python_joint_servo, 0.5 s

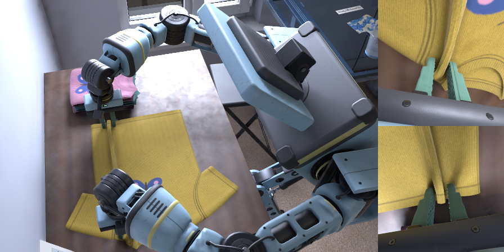R joints 142 33 -103 74 -78 87 -51, 645 -231 15, 1 1 -100, 100 1 1, 21. L joints 133 24 -87 72 92 -96 -41, 640 156 15, 0 1 -100, -100 -1 0, 20. Torso joints 209. Base. Camera 591 646 985, -15 -63 -76, -97 23 0
right.servo_j([2.480, 0.573, -1.792, 1.295, -1.354, 1.524, -0.887])
right.gripper.move(0.021)
left.servo_j([2.324, 0.425, -1.522, 1.262, 1.609, -1.678, -0.720])
left.gripper.move(0.020)
torso.move(0.209)
base.move(0.000, 0.000, 0.000)

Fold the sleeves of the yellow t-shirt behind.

right.servo_j([2.476, 0.576, -1.794, 1.300, -1.358, 1.518, -0.886])
right.gripper.move(0.013)
left.servo_j([2.322, 0.426, -1.523, 1.261, 1.606, -1.674, -0.722])
left.gripper.move(0.013)
